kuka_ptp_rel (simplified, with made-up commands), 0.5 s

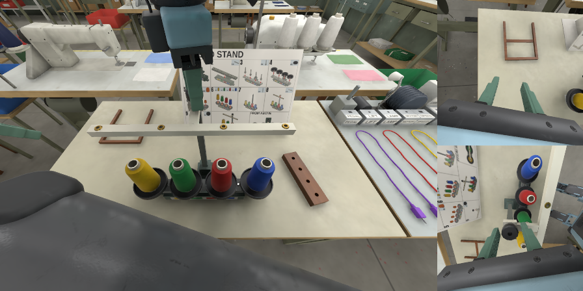R joints 158 -10 -94 71 -54 92 137, 418 131 1065, 0 0 -100, -83 -55 0, 44. L joints 142 126 -84 131 -88 85 8, 300 544 955, 50 2 -87, 4 -100 0, 46. Torso joints 328. Base. Head 17 53. Camera 210 21 1219, 57 17 -80, 29 -96 0

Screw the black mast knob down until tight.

R: PTP_REL {A1 -3.75, A2 4.01, A3 10.52, A4 -1.16, A5 -7.04, A6 10.51, A7 0.59}
L: PTP_REL {A1 -0.02, A2 -0.06, A3 0.02, A4 0.07, A5 -0.03, A6 0.02, A7 0.12}
